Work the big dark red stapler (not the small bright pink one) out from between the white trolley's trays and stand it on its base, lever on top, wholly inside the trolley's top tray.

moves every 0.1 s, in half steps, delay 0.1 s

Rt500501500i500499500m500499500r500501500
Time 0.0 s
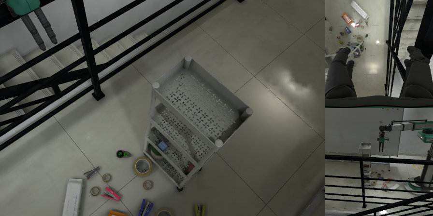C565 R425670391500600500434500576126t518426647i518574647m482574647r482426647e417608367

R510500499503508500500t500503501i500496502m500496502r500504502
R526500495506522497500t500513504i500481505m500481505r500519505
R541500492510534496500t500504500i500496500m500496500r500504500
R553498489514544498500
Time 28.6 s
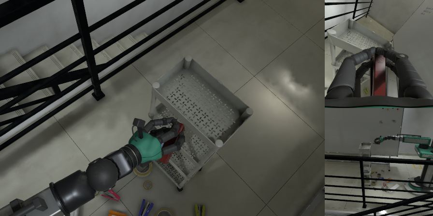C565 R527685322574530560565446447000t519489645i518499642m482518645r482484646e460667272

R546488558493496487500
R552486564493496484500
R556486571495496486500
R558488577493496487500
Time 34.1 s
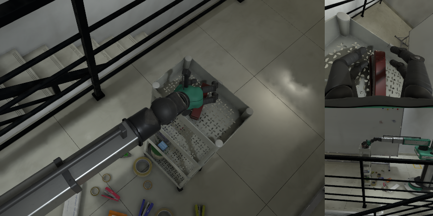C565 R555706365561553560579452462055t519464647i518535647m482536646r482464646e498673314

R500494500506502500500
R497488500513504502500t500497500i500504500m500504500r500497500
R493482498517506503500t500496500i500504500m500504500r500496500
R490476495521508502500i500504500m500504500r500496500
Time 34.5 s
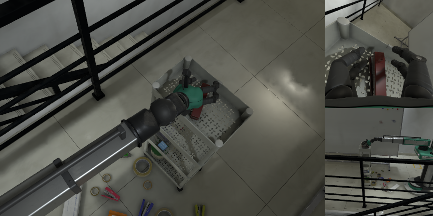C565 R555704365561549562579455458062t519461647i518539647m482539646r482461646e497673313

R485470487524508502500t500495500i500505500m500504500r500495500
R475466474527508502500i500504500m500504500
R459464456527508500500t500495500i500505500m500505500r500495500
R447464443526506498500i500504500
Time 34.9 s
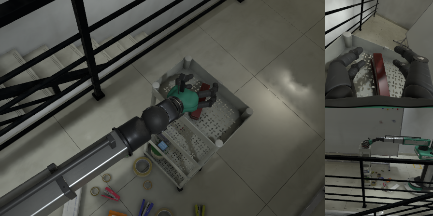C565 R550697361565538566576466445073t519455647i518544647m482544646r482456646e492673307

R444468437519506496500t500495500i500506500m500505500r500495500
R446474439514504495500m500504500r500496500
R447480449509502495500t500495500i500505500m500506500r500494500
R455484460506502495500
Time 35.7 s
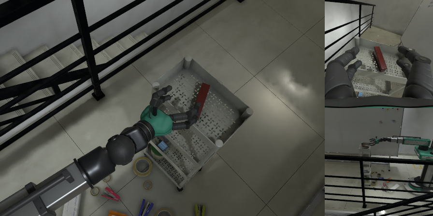C565 R533688343569525568572471437089t519447647i518552647m482553646r482447646e470673287

hold
hold
hold
hold
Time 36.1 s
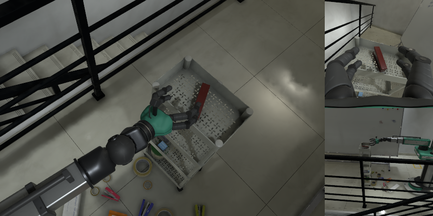C565 R533688343569525568572471437089t519447647i518553647m482553646r482447646e470673287

hold
hold
hold
hold
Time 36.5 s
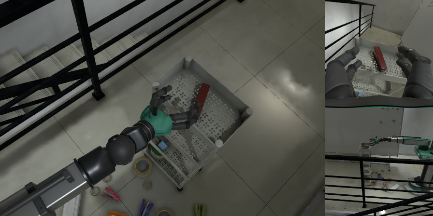C565 R533688343569525568572471437089t519447647i518553647m482553646r482447646e470673287

done
